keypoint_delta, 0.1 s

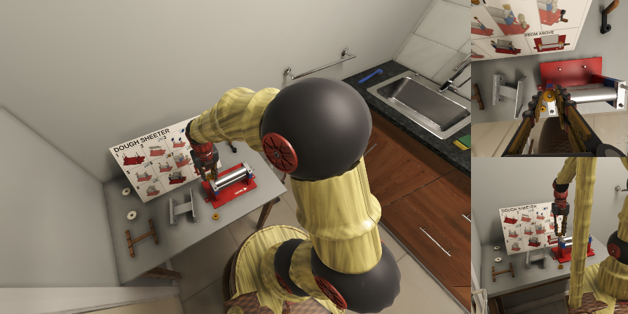R -109 705 388, 0 100 0, 90 0 44, 27. Base. Camera 1732, 0 82 57, 100 0 0

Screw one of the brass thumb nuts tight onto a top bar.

R501500500504500503495499499
